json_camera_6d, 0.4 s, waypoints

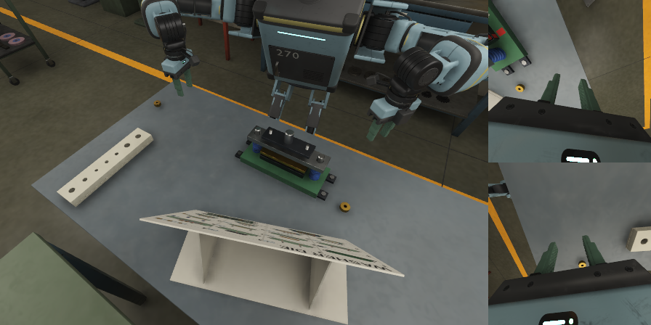R -215 -270 886, 2 61 79, -41 73 -55, 49. L 388 -83 711, 2 61 79, 94 -27 19, 37. Base. Camera 650, -2 -61 -79
{"right": {"position": [-0.215, -0.270, 0.886], "rotation": [0.911, 0.313, -0.267, -0.411, 0.726, -0.551], "gripper": 0.049}, "left": {"position": [0.388, -0.083, 0.711], "rotation": [-0.330, -0.743, 0.582, 0.944, -0.270, 0.190], "gripper": 0.037}, "base": [0.000, 0.000, 0.000]}

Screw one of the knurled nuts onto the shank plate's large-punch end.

{"right": {"position": [-0.328, -0.288, 0.926], "rotation": [0.973, 0.173, -0.152, -0.230, 0.772, -0.593], "gripper": 0.044}, "left": {"position": [0.389, -0.083, 0.711], "rotation": [-0.330, -0.743, 0.583, 0.944, -0.271, 0.189], "gripper": 0.037}, "base": [0.000, 0.000, 0.000]}
